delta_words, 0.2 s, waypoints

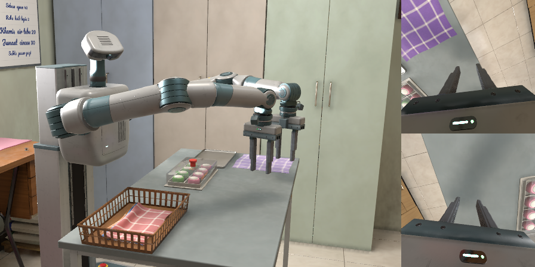R 226 468 1586, 1 100 2, -82 0 58, 51. L 345 466 1754, -1 100 -2, 82 0 -58, 50. Base. Camera 569, 0 21 98, 100 -2 0

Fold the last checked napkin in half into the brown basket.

R away 1 tipaway 0 L away 2 tipaway 0 B494537565
